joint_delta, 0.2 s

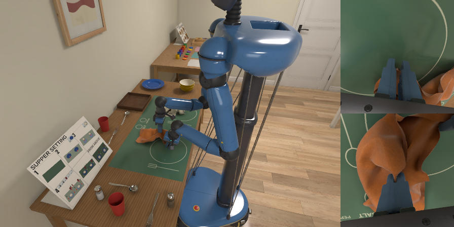R joints -34 3 106 0 -106 30, 394 0 853, 4 3 -100, -8 100 3, 3. L joints -26 -28 122 3 -73 -64, 313 92 809, 31 -20 -93, 95 4 30, 11. Torso joints 706. Base. Camera 53 1017 1719, 21 -80 -56, -97 -25 -1

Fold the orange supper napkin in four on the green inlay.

R511480537491498571497 L494507507482473506495 B500500500
